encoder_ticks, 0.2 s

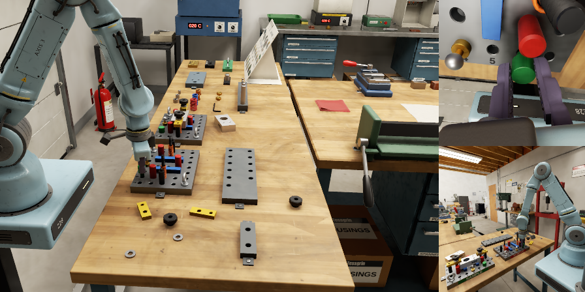R joints -19 25 8 140 -14 17 11, 354 143 45, 0 2 -100, 34 -94 -1, 21. Torso joints 568. Base. Camera 617 -812 600, -4 89 -45, 100 5 2
1834,2331,2139,3643,1885,2246,2176,21,568,0,0,2048

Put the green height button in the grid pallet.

1829,2339,2134,3645,1886,2234,2182,16,568,0,0,2048
